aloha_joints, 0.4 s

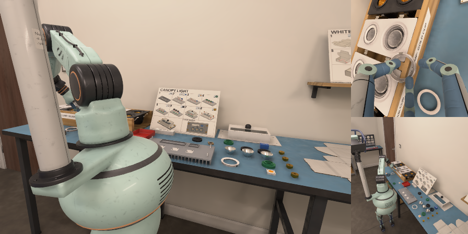R joints 29 52 66 -41 72 -79, 426 -437 930, -45 -51 -73, 18 74 -64, 39, tips 0 -28 146, 24 14 147, -24 13 146. Torso joints 273. Base. Camera -412 455 1150, 28 -93 -22, -95 -30 3
[0.502, 0.901, 1.156, -0.709, 1.250, -1.381, 0.28, 0.000, -0.028, 0.146, 0.024, 0.014, 0.147, -0.024, 0.013, 0.146, 0.273, 0.000, 0.000, 0.000]

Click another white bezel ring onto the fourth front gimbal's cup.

[0.419, 0.910, 1.274, -0.961, 1.263, -1.356, 0.28, 0.000, -0.028, 0.146, 0.025, 0.014, 0.147, -0.024, 0.014, 0.146, 0.273, 0.000, 0.000, 0.000]
